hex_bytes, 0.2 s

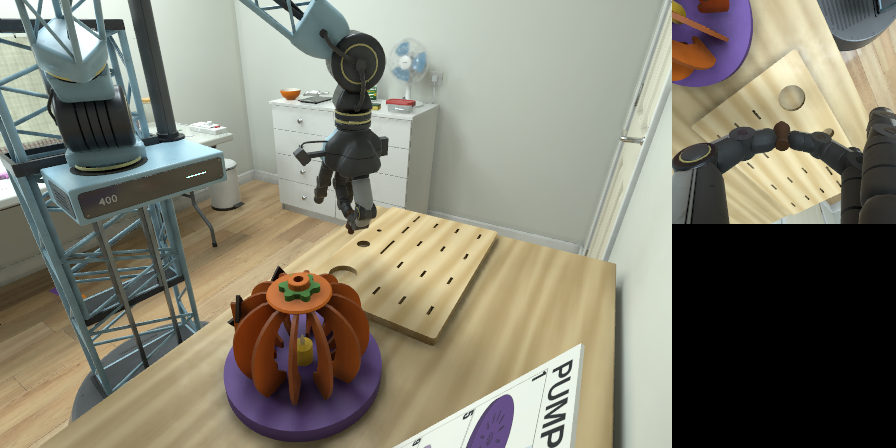R 23 321 646, -1 100 5, -33 -6 94, 10, tips 0 -20 157, 30 108 170, 0 14 160, -30 95 176. Camera 475, -1 46 89, 100 1 0

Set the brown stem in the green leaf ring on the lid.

9626597137FC7F4860FFF800800800800800800800800800800800800
